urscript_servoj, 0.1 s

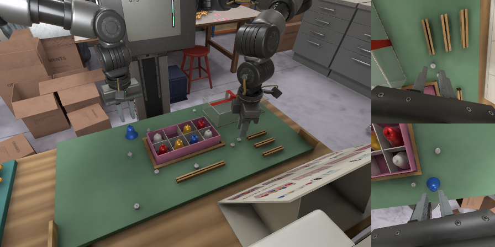R joints 108 27 -112 133 -69 3 7, 393 -187 105, 0 0 -100, 11 -99 0, 24. L joints 101 16 -114 87 -70 12 48, 566 151 74, 0 0 -100, 92 -40 0, 26. Torso joints 688. Base. Camera 963 -211 540, -70 29 -66, 38 93 0
servoj([1.8918, 0.4687, -1.9601, 2.3242, -1.2048, 0.0496, 0.1251]) # right
rq_move(200) # right
servoj([1.7606, 0.2766, -1.9865, 1.5209, -1.2216, 0.2010, 0.8301]) # left
rq_move(194) # left
set_torso([0.688])
set_base([0.000, 0.000, 0.0000])

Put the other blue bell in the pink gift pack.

servoj([1.8762, 0.4679, -1.9673, 2.3126, -1.2039, 0.0362, 0.1123]) # right
servoj([1.7607, 0.2756, -1.9867, 1.5194, -1.2218, 0.2016, 0.8296]) # left
set_base([0.000, 0.000, -0.0002])
